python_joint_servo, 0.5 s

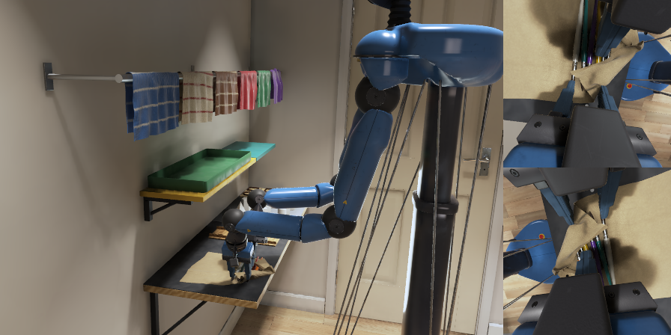R joints -24 9 80 18 -81 -67, 461 27 798, 1 34 -94, 100 -2 1, 0. L joints -4 7 83 20 -88 -87, 474 110 796, 0 -34 -94, -100 2 0, 46. Torso joints 738. Base. Camera 106 1441 1468, 24 -95 -22, -97 -25 2
right.servo_j([-0.417, 0.165, 1.391, 0.316, -1.409, -1.165])
right.gripper.move(0.000)
left.servo_j([-0.078, 0.115, 1.449, 0.344, -1.543, -1.519])
left.gripper.move(0.046)
torso.move(0.738)
base.move(0.000, 0.000, 0.000)

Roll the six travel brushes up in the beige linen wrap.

right.servo_j([-0.417, 0.170, 1.380, 0.317, -1.406, -1.164])
left.servo_j([-0.076, 0.117, 1.440, 0.348, -1.537, -1.522])
